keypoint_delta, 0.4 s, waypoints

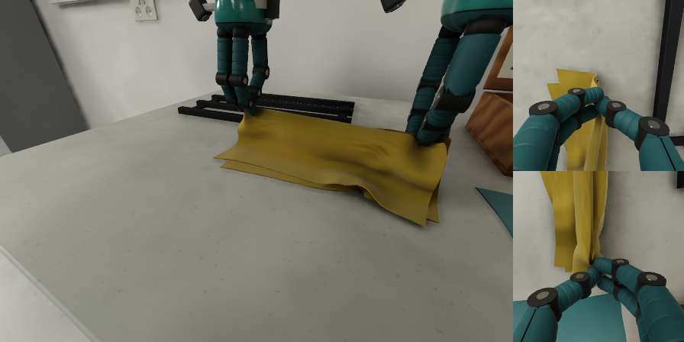R 181 81 213, -1 100 -1, 51 1 86, 0, tips 0 -5 145, 12 4 146, -12 5 146. L -12 82 324, 0 100 1, 51 -1 86, 0, tips 0 4 145, 12 -3 144, -12 -7 146. Base. Head 28 32. Camera 152, 0 53 85, 100 0 0

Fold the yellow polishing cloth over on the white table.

R512539520500501501500500501t500531478i500476485m500475486 L511538520501500501501500501t500470479i500520488m500526486 B500500500
